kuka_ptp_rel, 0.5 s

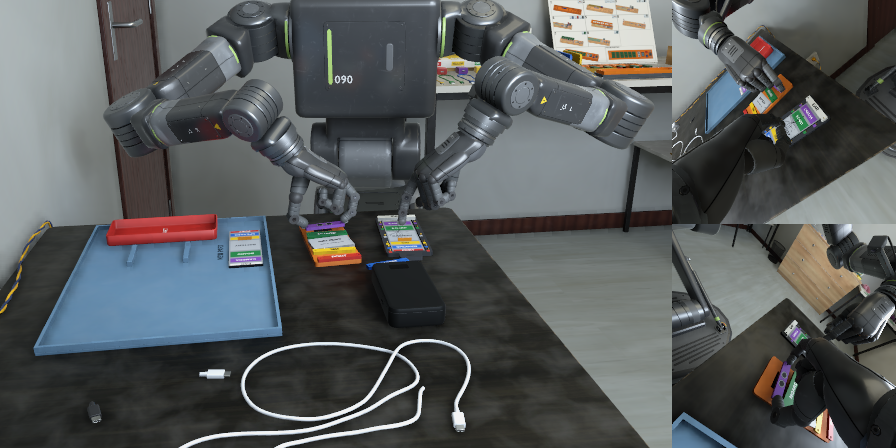R joints 71 34 -62 99 96 -79 -52, 446 -60 768, 0 0 -100, -32 95 0, 33, tips 15 17 113, 15 85 113, 7 45 63, -11 43 56, -22 42 51. L joints 68 44 -55 107 85 -80 -29, 464 131 789, -1 11 -99, -12 99 11, 0, tips 33 -77 94, 29 -110 121, 6 -41 64, -10 -37 59, -22 -37 55. Torso joints 169. Base. Camera 1502 31 1161, -94 -6 -35, -6 100 -1

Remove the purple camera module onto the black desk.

R: GRIP(35.0)
R: SET_thumb({thumb_x -1.1, thumb_y -36.2, thumb_z 19.0})
R: SET_index({index_x -6.7, index_y 44.2, index_z 22.4})
